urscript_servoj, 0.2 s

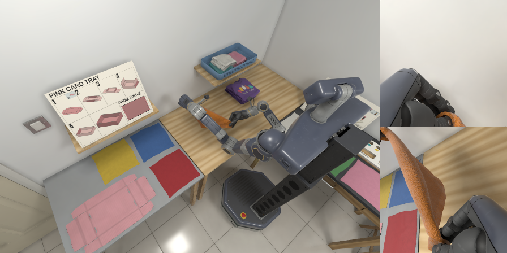R joints -75 16 55 114 27 -82 63, 388 109 215, -20 93 -31, 86 2 -51, 0, tips 14 36 125, 20 50 125, 4 50 127, -12 47 122, -28 49 109. L joints 1 41 21 89 18 -70 1, 660 259 281, 46 -38 -80, -88 -28 -37, 0, tips 14 -37 125, 21 -51 126, 4 -49 125, -13 -47 122, -27 -49 110. Torso joints 584. Base. Camera -64 766 1225, 47 -35 -81, -57 -82 2
servoj([-1.3011, 0.2707, 0.9625, 1.9829, 0.4673, -1.4290, 1.0963]) # right
rq_move(255) # right
set_thumb([0.014, 0.036, 0.125]) # right
set_index([0.020, 0.050, 0.125]) # right
set_middle([0.004, 0.050, 0.127]) # right
set_ring([-0.012, 0.047, 0.122]) # right
set_little([-0.028, 0.049, 0.109]) # right
servoj([0.0188, 0.7089, 0.3669, 1.5612, 0.3086, -1.2232, 0.0118]) # left
rq_move(255) # left
set_thumb([0.014, -0.037, 0.125]) # left
set_index([0.021, -0.051, 0.126]) # left
set_middle([0.004, -0.049, 0.125]) # left
set_ring([-0.013, -0.047, 0.122]) # left
set_little([-0.027, -0.049, 0.110]) # left
set_torso([0.584])
set_base([0.000, 0.000, 0.0000])

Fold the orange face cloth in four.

servoj([-1.3015, 0.2698, 0.9629, 1.9831, 0.4681, -1.4280, 1.0967]) # right
set_thumb([0.017, 0.059, 0.117]) # right
set_index([0.019, 0.039, 0.122]) # right
set_middle([0.005, 0.042, 0.123]) # right
set_little([-0.028, 0.050, 0.109]) # right
servoj([0.0188, 0.7094, 0.3663, 1.5615, 0.3076, -1.2235, 0.0118]) # left
set_thumb([0.017, -0.058, 0.117]) # left
set_index([0.020, -0.038, 0.121]) # left
set_middle([0.004, -0.045, 0.123]) # left
set_base([0.000, 0.000, 0.0001])
